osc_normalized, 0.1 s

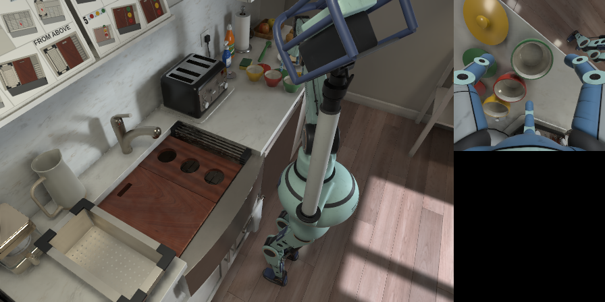R 317 -602 396, -1 1 -100, -9 100 1, 124, tips 0 -70 147, 61 35 146, -61 35 146. Base. Camera -115 861 1299, 35 -59 -73, -86 -50 -1

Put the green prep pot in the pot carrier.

[-0.009, 0.010, -0.057, 0.001, 0.000, -0.041, -0.68, 0.000, 0.026, 0.000, -0.029, -0.010, 0.005, 0.029, -0.010, 0.005, 0.000, 0.000, 0.000]
